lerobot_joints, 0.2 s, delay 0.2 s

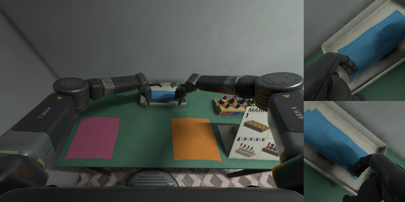R joints 81 29 -116 69 78 -39 50, 564 -179 51, -25 7 -96, 97 7 -25, 52, tips 15 14 125, 24 81 126, 6 81 125, -10 40 66, -21 39 59. L joints 74 10 -104 59 67 -50 59, 565 20 52, -26 -7 -96, -96 7 25, 54, tips 15 -12 124, 24 -82 125, 6 -82 126, -10 -40 66, -21 -39 59. Torso joints 393. Base. Head 0 52. Camera 69 -1 678, 61 0 -79, 0 -100 0
{"right_j1.pos": 81.3, "right_j2.pos": 29.2, "right_j3.pos": -116.3, "right_j4.pos": 69.1, "right_j5.pos": 77.6, "right_j6.pos": -39.0, "right_j7.pos": 49.8, "right_grip.pos": 54, "right_thumb_x.pos": 15.1, "right_thumb_y.pos": 13.7, "right_thumb_z.pos": 124.6, "right_index_x.pos": 23.7, "right_index_y.pos": 80.6, "right_index_z.pos": 126.0, "right_middle_x.pos": 6.4, "right_middle_y.pos": 80.7, "right_middle_z.pos": 125.4, "right_ring_x.pos": -9.8, "right_ring_y.pos": 40.3, "right_ring_z.pos": 65.9, "right_little_x.pos": -21.0, "right_little_y.pos": 39.3, "right_little_z.pos": 59.4, "left_j1.pos": 74.4, "left_j2.pos": 10.5, "left_j3.pos": -104.1, "left_j4.pos": 59.1, "left_j5.pos": 67.4, "left_j6.pos": -50.4, "left_j7.pos": 58.6, "left_grip.pos": 57, "left_thumb_x.pos": 15.3, "left_thumb_y.pos": -12.5, "left_thumb_z.pos": 124.1, "left_index_x.pos": 23.7, "left_index_y.pos": -81.9, "left_index_z.pos": 125.4, "left_middle_x.pos": 6.1, "left_middle_y.pos": -81.9, "left_middle_z.pos": 125.5, "left_ring_x.pos": -9.7, "left_ring_y.pos": -39.9, "left_ring_z.pos": 66.0, "left_little_x.pos": -21.1, "left_little_y.pos": -39.3, "left_little_z.pos": 59.4, "t1.pos": 393.3, "forward.pos": 0.0, "left.pos": 0.0, "turn_left.pos": 0.0, "pan.pos": 0.1, "tilt.pos": 51.9}

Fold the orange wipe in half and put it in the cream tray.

{"right_j1.pos": 81.4, "right_j2.pos": 30.1, "right_j3.pos": -116.7, "right_j4.pos": 71.2, "right_j5.pos": 75.7, "right_j6.pos": -38.9, "right_j7.pos": 52.1, "right_grip.pos": 72, "right_thumb_x.pos": 15.0, "right_thumb_y.pos": 4.5, "right_thumb_z.pos": 124.5, "right_index_x.pos": 23.6, "right_index_y.pos": 89.1, "right_index_z.pos": 125.9, "right_middle_x.pos": 6.4, "right_middle_y.pos": 89.2, "right_middle_z.pos": 125.3, "right_ring_x.pos": -9.9, "right_ring_y.pos": 40.2, "right_ring_z.pos": 66.0, "right_little_x.pos": -21.5, "right_little_y.pos": 39.6, "right_little_z.pos": 58.8, "left_j1.pos": 74.4, "left_j2.pos": 11.3, "left_j3.pos": -104.4, "left_j4.pos": 61.5, "left_j5.pos": 66.0, "left_j6.pos": -50.6, "left_j7.pos": 60.8, "left_grip.pos": 73, "left_thumb_x.pos": 15.3, "left_thumb_y.pos": -4.3, "left_thumb_z.pos": 124.0, "left_index_x.pos": 23.7, "left_index_y.pos": -89.0, "left_index_z.pos": 125.3, "left_middle_x.pos": 6.1, "left_middle_y.pos": -89.6, "left_middle_z.pos": 125.5, "left_ring_x.pos": -9.8, "left_ring_y.pos": -39.8, "left_ring_z.pos": 66.0, "left_little_x.pos": -20.8, "left_little_y.pos": -39.4, "left_little_z.pos": 59.5, "t1.pos": 393.3, "forward.pos": 0.0, "left.pos": -0.1, "turn_left.pos": 0.0, "pan.pos": 0.1, "tilt.pos": 51.9}
